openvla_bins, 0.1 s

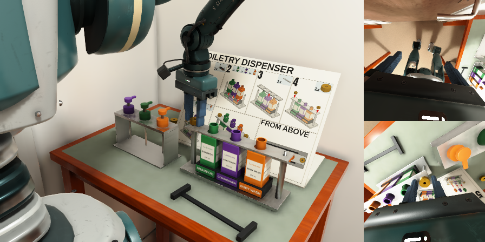R 33 -6 849, -1 91 42, -59 -35 73, 35. L -480 -115 523, -1 91 42, 79 -25 56, 110. Base. Camera 1257, 1 -91 -42

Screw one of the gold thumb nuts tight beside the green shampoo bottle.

128 128 128 129 92 112 82 128 128 128 128 128 128 255 128 128 128
